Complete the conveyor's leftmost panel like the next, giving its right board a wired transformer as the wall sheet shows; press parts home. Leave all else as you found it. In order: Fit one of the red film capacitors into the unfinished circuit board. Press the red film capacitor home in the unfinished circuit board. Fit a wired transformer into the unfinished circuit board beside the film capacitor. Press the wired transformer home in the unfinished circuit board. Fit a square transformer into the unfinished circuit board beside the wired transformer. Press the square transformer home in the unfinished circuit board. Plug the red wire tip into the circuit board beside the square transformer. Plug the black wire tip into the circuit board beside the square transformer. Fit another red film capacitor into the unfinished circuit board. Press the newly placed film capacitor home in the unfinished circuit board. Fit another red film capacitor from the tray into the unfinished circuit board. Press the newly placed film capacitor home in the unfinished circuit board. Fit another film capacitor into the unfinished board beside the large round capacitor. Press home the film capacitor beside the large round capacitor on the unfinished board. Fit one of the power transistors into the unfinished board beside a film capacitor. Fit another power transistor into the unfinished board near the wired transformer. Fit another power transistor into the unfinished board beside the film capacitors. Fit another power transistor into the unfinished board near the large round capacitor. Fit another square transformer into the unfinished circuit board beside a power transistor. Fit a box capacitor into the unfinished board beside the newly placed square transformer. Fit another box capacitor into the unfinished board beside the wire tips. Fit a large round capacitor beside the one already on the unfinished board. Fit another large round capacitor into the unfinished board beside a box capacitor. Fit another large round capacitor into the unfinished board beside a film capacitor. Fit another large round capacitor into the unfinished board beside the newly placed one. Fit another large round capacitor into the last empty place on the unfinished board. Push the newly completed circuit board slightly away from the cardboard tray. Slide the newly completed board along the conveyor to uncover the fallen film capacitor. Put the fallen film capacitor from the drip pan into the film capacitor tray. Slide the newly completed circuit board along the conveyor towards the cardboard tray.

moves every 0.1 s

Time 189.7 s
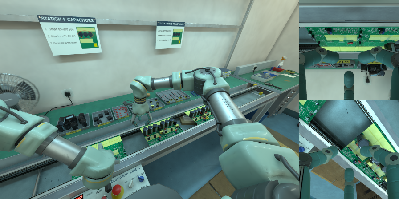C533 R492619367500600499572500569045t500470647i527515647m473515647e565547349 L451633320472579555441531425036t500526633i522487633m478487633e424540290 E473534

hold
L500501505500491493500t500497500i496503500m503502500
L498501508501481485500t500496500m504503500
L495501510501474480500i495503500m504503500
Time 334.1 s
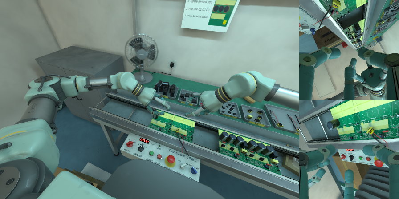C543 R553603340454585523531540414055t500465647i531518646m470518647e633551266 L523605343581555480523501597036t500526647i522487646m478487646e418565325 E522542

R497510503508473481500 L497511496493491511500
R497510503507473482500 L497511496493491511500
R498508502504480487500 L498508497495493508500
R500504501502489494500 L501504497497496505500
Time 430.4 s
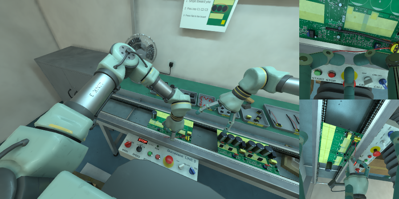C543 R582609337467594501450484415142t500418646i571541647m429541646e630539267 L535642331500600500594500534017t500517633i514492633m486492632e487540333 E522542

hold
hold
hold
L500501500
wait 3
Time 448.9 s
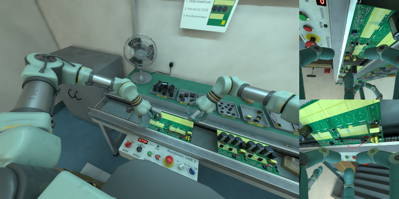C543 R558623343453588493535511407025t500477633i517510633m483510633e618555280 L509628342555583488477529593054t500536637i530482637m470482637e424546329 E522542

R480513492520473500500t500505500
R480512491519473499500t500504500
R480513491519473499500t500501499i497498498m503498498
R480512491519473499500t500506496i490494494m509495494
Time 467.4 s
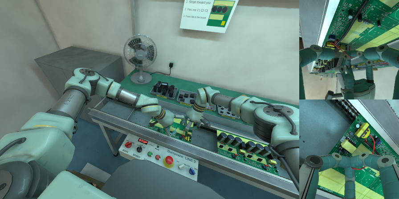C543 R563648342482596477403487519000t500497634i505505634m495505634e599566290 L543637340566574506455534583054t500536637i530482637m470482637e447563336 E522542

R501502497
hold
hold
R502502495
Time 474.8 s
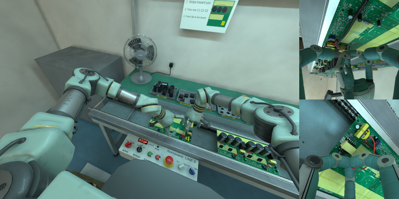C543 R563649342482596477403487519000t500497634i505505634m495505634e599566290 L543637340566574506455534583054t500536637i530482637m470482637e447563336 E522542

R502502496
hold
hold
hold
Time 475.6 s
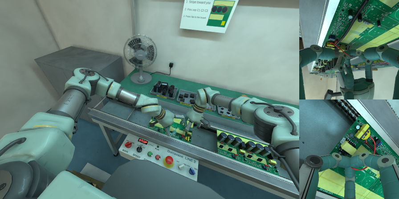C543 R563649342482596477403487519000t500497634i505505634m495505634e599566290 L543637340566574506455534583054t500536637i530482637m470482637e447563336 E522542

R501499497
R501499497
R501499497
R501499497
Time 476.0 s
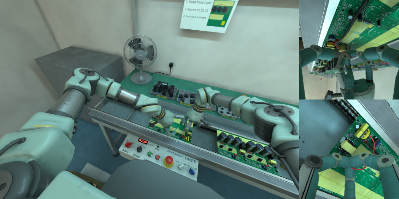C543 R563648342482596477403487519000t500497634i505505634m495505634e599566290 L543637340566574506455534583054t500536637i530482637m470482637e447563336 E522542

hold
R502499496
R502500496
hold
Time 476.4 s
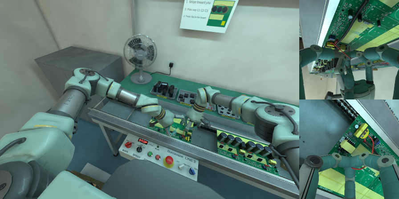C543 R563648342482596477403487519000t500497634i505505634m495505634e599565290 L543637340566574506455534583054t500536637i530482637m470482637e447563336 E522542

hold
hold
R501502497
hold
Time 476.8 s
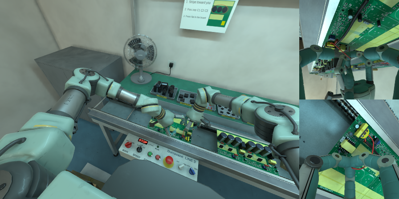C543 R563648342482596477403487519000t500497634i505505634m495505634e599565290 L543637340566574506455534583054t500536637i530482637m470482637e447563336 E522542

R500502497
hold
hold
hold
hold
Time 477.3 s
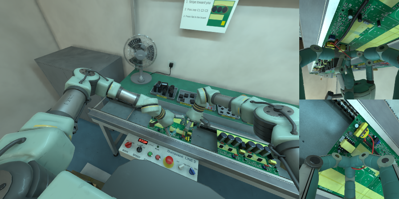C543 R563648342482596477403487519000t500497634i505505634m495505634e599566290 L543637340566574506455534583054t500536637i530482637m470482637e447563336 E522542

hold
hold
hold
hold
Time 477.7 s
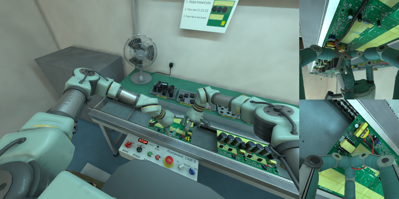C543 R563648342482596477403487519000t500497634i505505634m495505634e599566290 L543637340566574506455534583054t500536637i530482637m470482637e447563336 E522542

hold
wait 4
R502501497
hold
hold
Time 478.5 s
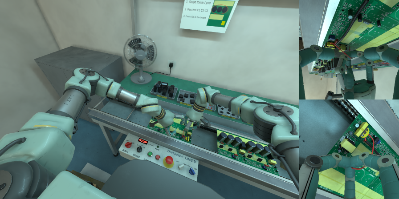C543 R563648343482596477403487519000t500497634i505505634m495505634e599566290 L543637340566574506455534583054t500536637i530482637m470482637e447563336 E522542

hold
hold
hold
hold
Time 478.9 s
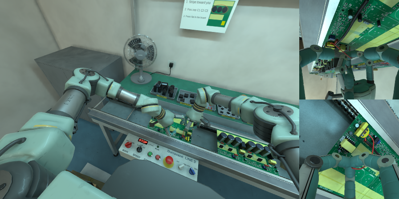C543 R563648343482596477403487519000t500497634i505505634m495505634e599566290 L543637340566574506455534583054t500536637i530482637m470482637e447563336 E522542

hold
hold
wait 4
R502501495
hold
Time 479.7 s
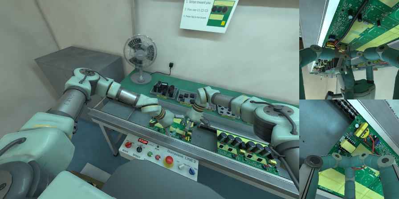C543 R563648342482596477403487519000t500497634i505505634m495505634e599566290 L543637340566574506455534583054t500536637i530482637m470482637e447563336 E522542

hold
R501501497
hold
hold
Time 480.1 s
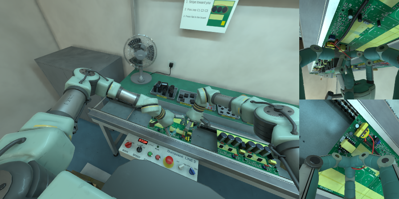C543 R563648342482596477403487519000t500497634i505505634m495505634e599565290 L543637340566574506455534583054t500536637i530482637m470482637e447563336 E522542

R501502496
hold
hold
hold
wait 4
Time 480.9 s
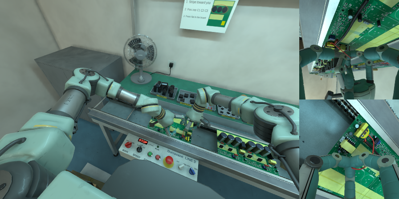C543 R563648342482596477403487519000t500497634i505505634m495505634e599566290 L543637340566574506455534583054t500536637i530482637m470482637e447563336 E522542

hold
hold
hold
R502501497
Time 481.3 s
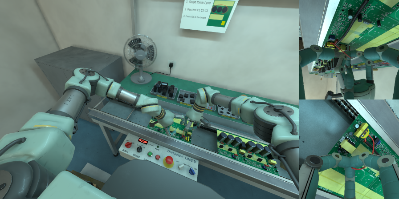C543 R563648342482596477403487519000t500497634i505505634m495505634e599566290 L543637340566574506455534583054t500536637i530482637m470482637e447563336 E522542

hold
hold
R501502496
hold
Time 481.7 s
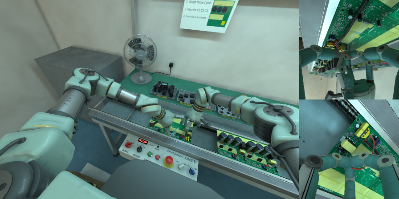C543 R563648342482596477403487519000t500497634i505505634m495505634e599566290 L543637340566574506455534583054t500536637i530482637m470482637e447563336 E522542

hold
hold
hold
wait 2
R502502496
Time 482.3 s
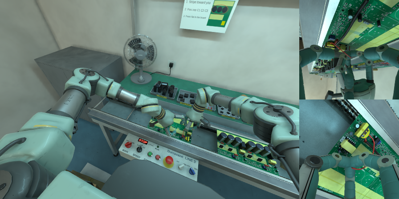C543 R563648342482596477403487519000t500497634i505505634m495505634e599566290 L543637340566574506455534583054t500536637i530482637m470482637e447563336 E522542

hold
hold
R501502496
hold
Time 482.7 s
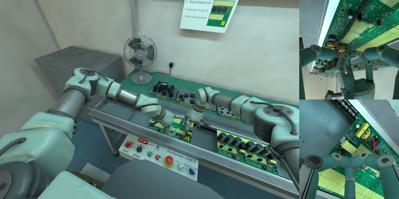C543 R563649342482596477403487519000t500497634i505505634m495505634e599566290 L543637340566574506455534583054t500536637i530482637m470482637e447563336 E522542

hold
hold
hold
R501501496
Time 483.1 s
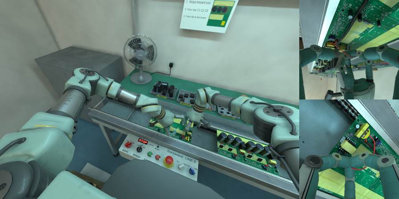C543 R563649342482596477403487519000t500497634i505505634m495505634e599566290 L543637340566574506455534583054t500536637i530482637m470482637e447563336 E522542

hold
R500501496
hold
hold
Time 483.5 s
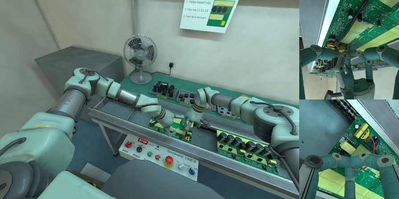C543 R563649342482596477403487519000t500497634i505505634m495505634e599566290 L543637340566574506455534583054t500536637i530482637m470482637e447563336 E522542

R502500497
hold
hold
R501501496
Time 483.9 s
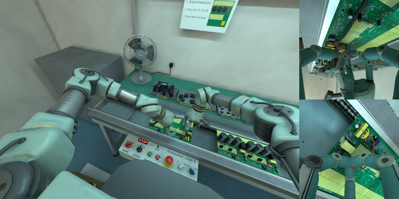C543 R563649342482596477403487519000t500497634i505505634m495505634e599566290 L543637340566574506455534583054t500536637i530482637m470482637e447563336 E522542

hold
hold
hold
hold
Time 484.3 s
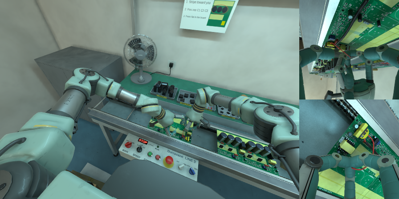C543 R563649342482596477403487519000t500497634i505505634m495505634e599566290 L543637340566574506455534583054t500536637i530482637m470482637e447563336 E522542

hold
hold
hold
hold
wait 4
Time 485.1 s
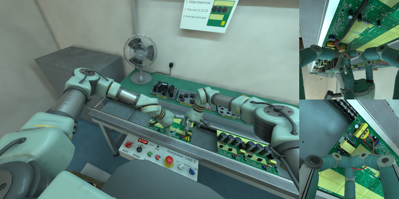C543 R563649342482596477403487519000t500497634i505505634m495505634e599566290 L543637340566574506455534583054t500536637i530482637m470482637e447563336 E522542

R501501496
hold
hold
hold
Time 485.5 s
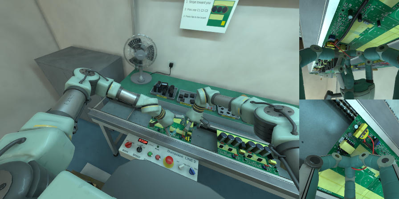C543 R562649342482596477403487519000t500497634i505505634m495505634e599566290 L543637340566574506455534583054t500536637i530482637m470482637e447563336 E522542

hold
hold
hold
hold
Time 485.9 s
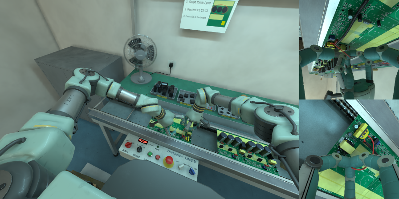C543 R563649342482596477403487519000t500497634i505505634m495505634e599566290 L543637340566574506455534583054t500536637i530482637m470482637e447563336 E522542

hold
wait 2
R501501496
hold
hold
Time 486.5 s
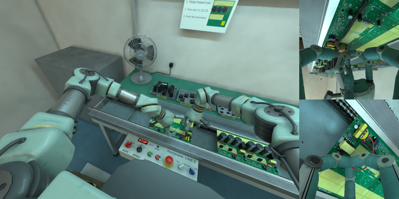C543 R562649342482596477403487519000t500497634i505505634m495505634e599566290 L543637340566574506455534583054t500536637i530482637m470482637e447563336 E522542

hold
hold
hold
hold
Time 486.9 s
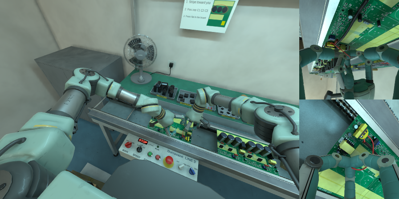C543 R562648342482596477403487519000t500497634i505505634m495505634e599566290 L543637340566574506455534583054t500536637i530482637m470482637e447563336 E522542

hold
hold
hold
R502502497
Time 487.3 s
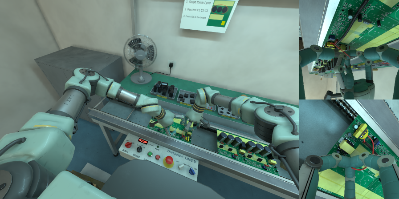C543 R562648342482596477403487519000t500497634i505505634m495505634e599566290 L543637340566574506455534583054t500536637i530482637m470482637e447563336 E522542

hold
R502502497
R502502497
hold
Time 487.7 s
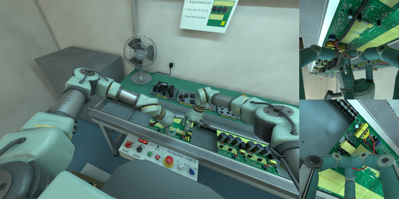C543 R563649342482596477403487519000t500497634i505505634m495505634e599566290 L543637340566574506455534583054t500536637i530482637m470482637e447563336 E522542

hold
hold
hold
R502502497
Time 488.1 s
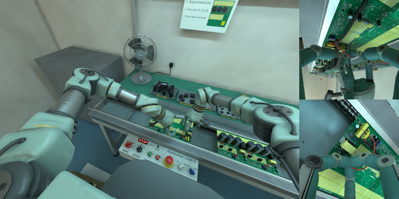C543 R563649342482596477403487519000t500497634i505505634m495505634e599566290 L543637340566574506455534583054t500536637i530482637m470482637e447563336 E522542

hold
hold
R501502496
hold
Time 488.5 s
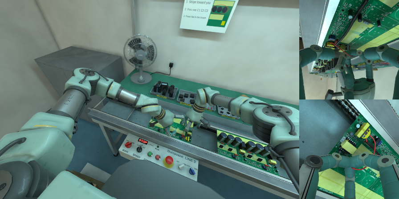C543 R563649342482596477403487519000t500497634i505505634m495505634e599566290 L543637340566574506455534583054t500536637i530482637m470482637e447563336 E522542

hold
hold
R502502496
hold
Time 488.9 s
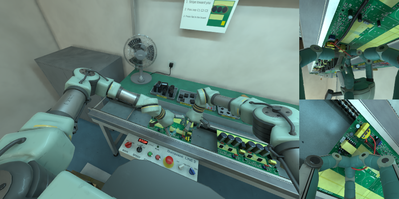C543 R563649342482596477403487519000t500497634i505505634m495505634e599566290 L543637340566574506455534583054t500536637i530482637m470482637e447563336 E522542

R502503497
hold
hold
R501502496
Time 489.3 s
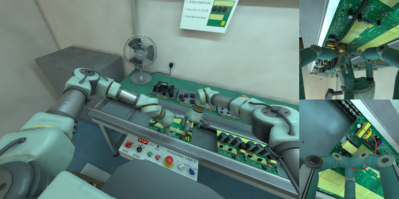C543 R563650342482596477403487519000t500497634i505505634m495505634e598567290 L543637340566574506455534583054t500536637i530482637m470482637e447563336 E522542

hold
hold
hold
hold
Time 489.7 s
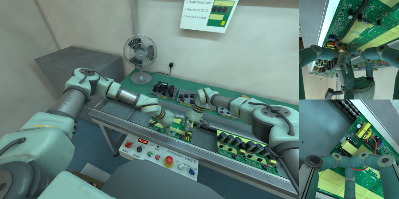C543 R563650342482596477403487519000t500497634i505505634m495505634e598567290 L543637340566574506455534583054t500536637i530482637m470482637e447563336 E522542

hold
R502502496
hold
hold
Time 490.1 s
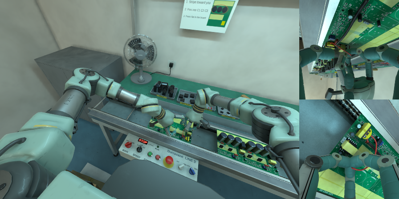C543 R563650342482596477403487519000t500497634i505505634m495505634e598567290 L543637340566574506455534583054t500536637i530482637m470482637e448563336 E522542

R501502496
hold
hold
R501502497
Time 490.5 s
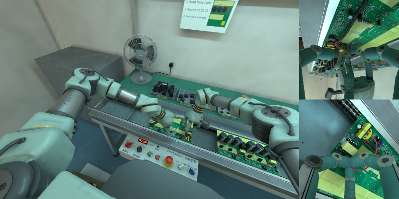C543 R563650342482596477403487519000t500497634i505505634m495505634e598567290 L543637340566574506455534583054t500536637i530482637m470482637e448563336 E522542

hold
R502502496499501499500
R502502496499502497500
R502502496499502496500
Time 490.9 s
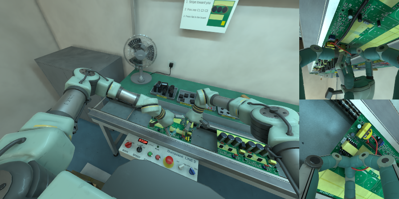C543 R563651342483596476403488520000t500497634i505505634m495505634e598567290 L543637340566574506455534583054t500536637i530482637m470482637e448563336 E522542

R501502496499502496500
R501502495498502496500
R501502495498503496500
R502502496499503496500
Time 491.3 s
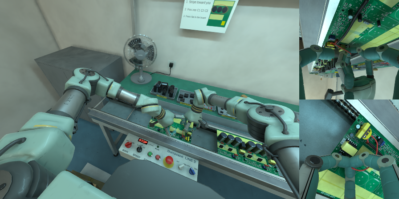C543 R563651342487596475403493523000t500497634i505505634m495505634e595567291 L543637340566574506455534583054t500536637i530482637m470482637e448563336 E522542

R502503496499503496500
hold
hold
hold
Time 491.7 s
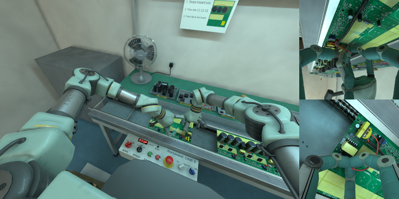C543 R563651342490596475403497526000t500497634i505505634m495505634e594567292 L543637340566574506455534583054t500536637i530482637m470482637e448563336 E522542

hold
hold
hold
hold
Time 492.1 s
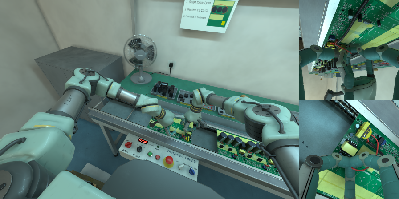C543 R563651342490596474403497526000t500497634i505505634m495505634e594567292 L543637340566574506455534583054t500536637i530482637m470482637e448563336 E522542

hold
hold
hold
hold
